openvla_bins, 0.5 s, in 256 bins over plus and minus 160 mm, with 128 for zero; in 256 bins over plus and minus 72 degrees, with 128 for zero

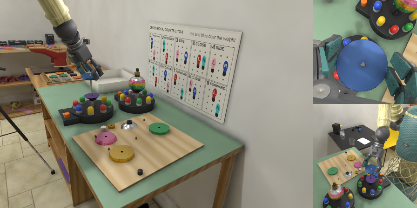R -303 -145 989, 22 66 72, 81 29 -51, 86. Camera 1305, 5 -92 -39

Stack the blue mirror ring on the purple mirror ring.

128 135 131 128 128 128 173
